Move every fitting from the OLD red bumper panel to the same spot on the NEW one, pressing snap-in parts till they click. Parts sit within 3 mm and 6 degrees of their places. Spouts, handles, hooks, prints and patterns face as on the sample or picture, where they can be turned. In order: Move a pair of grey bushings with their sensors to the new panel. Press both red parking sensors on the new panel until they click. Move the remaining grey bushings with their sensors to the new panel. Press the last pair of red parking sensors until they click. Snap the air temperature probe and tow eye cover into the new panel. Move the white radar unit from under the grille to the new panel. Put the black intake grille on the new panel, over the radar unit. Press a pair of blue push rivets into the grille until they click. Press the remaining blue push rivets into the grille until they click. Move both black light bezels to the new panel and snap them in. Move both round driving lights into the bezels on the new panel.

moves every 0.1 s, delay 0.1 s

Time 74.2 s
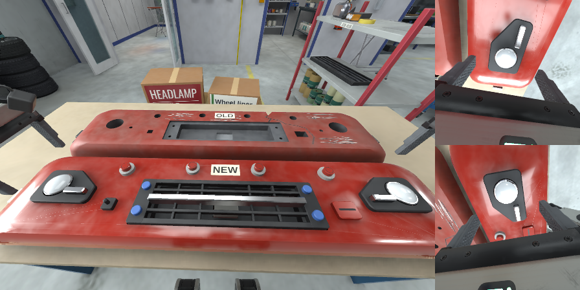C545 R605560293500600500497500400110e631532231 L408560299500600500497500400110e371527240 E500545

R487472500 L513472499
R491481500 L509482500
R495490500 L505490500
hold
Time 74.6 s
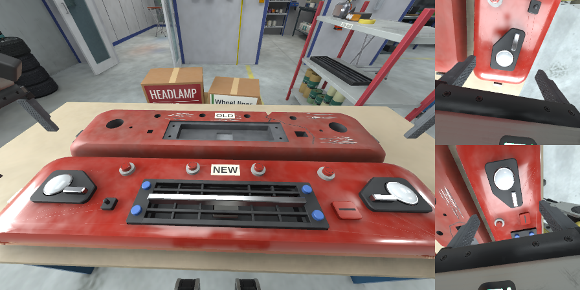C545 R601551293500600500497500400110e631528235 L412551299500600500497500400110e372523245 E500545

hold
hold
hold
hold
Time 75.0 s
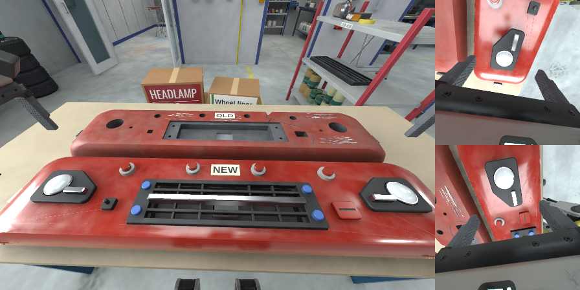C545 R601551293500600500497500400110e631528236 L412551299500600500497500400110e372523245 E500545

hold
hold
hold
hold
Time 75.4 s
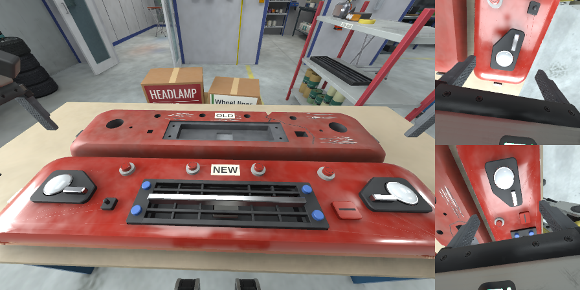C545 R601551293500600500497500400110e631528236 L412551299500600500497500400110e372523245 E500545

done
